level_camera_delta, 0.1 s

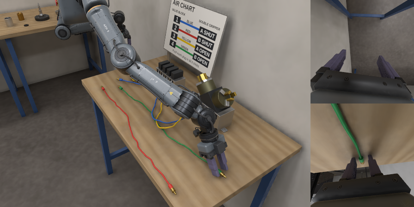R 229 729 559, 32 85 -42, 80 0 60, 36. L -232 705 1558, 0 100 0, -92 0 -39, 94. Base. Camera 747, 0 61 80, 100 1 0

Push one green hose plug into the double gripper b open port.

R500501500500500500464 B500500500
